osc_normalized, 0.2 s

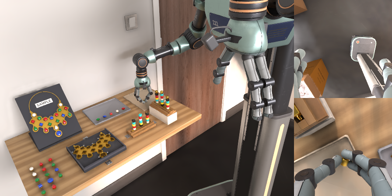R 347 -412 52, 1 2 -100, 100 -6 0, 3, tips 0 -10 145, 12 5 146, -12 15 147. L 348 384 496, 0 0 -100, 0 -100 0, 126, tips 0 75 145, 12 -74 147, -12 -74 147. Base. Camera 630 745 739, -22 -84 -49, -95 29 -8

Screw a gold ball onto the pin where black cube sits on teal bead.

[-0.004, -0.003, -0.017, 0.167, -0.086, 0.000, 1.00, 0.000, 0.000, 0.000, 0.000, 0.000, 0.000, 0.000, 0.000, 0.000, 0.001, 0.002, -0.001, 0.000, 0.000, 0.000, -1.00, 0.000, 0.000, 0.000, 0.000, 0.000, 0.000, 0.000, 0.000, 0.000, 0.000, 0.000, 0.000]
